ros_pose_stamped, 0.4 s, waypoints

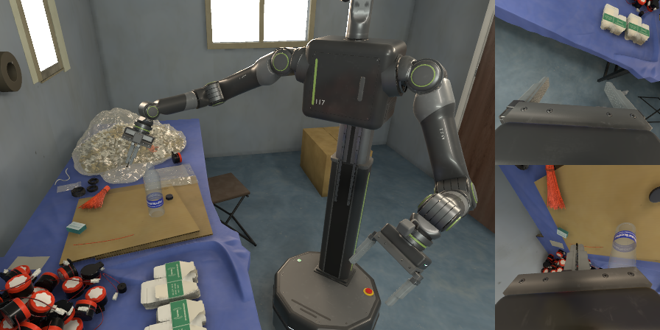R 526 -663 214, 55 -7 -83, -57 70 -43, 2. L 585 283 205, 47 -41 -78, -49 -86 16, 110. Camera 1209 372 786, -73 -51 -46, -57 82 0
right_pose: {position: {x: 0.5256, y: -0.6630, z: 0.2136}, orientation: {x: -0.358, y: 0.888, z: -0.139, w: 0.253}}
right_gripper: {position: 0.0022}
left_pose: {position: {x: 0.5847, y: 0.2826, z: 0.2051}, orientation: {x: 0.918, y: -0.218, z: 0.294, w: 0.155}}
left_gripper: {position: 0.1100}

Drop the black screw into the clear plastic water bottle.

right_pose: {position: {x: 0.5071, y: -0.6387, z: 0.2470}, orientation: {x: -0.634, y: 0.713, z: -0.259, w: 0.152}}
right_gripper: {position: 0.0001}
left_pose: {position: {x: 0.5849, y: 0.2827, z: 0.2051}, orientation: {x: 0.917, y: -0.218, z: 0.294, w: 0.156}}
